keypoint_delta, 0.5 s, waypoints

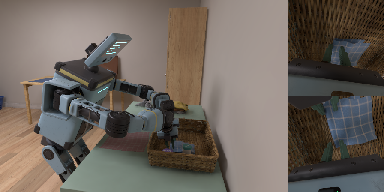R 161 584 1092, 23 95 21, 96 -18 -21, 22. L 183 582 1186, 16 97 -19, 96 -20 -18, 22. Base. Camera 622, 0 25 97, 100 -1 0

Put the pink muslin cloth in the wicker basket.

R499475500486501503502501499 L493475504504500499488501502 B500500500
